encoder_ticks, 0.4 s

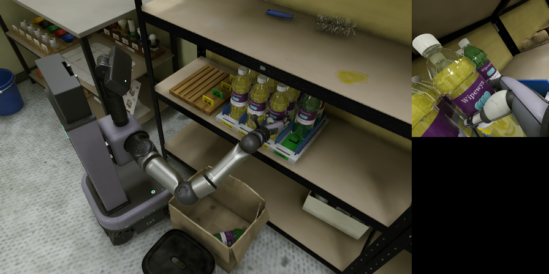R joints 102 88 105 88 107 31 -106, 558 -409 722, 70 72 -4, 72 -70 -1, 60, tips 9 4 106, 17 77 107, 3 77 106, -11 78 102. Torso joints 197. Base. Camera -167 -947 1521, 39 55 -74, 82 -58 0
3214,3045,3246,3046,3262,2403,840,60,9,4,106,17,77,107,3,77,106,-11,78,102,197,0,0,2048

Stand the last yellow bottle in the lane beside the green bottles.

3216,3043,3246,3042,3261,2414,860,46,10,10,107,17,74,108,3,76,106,-11,78,102,197,0,0,2048
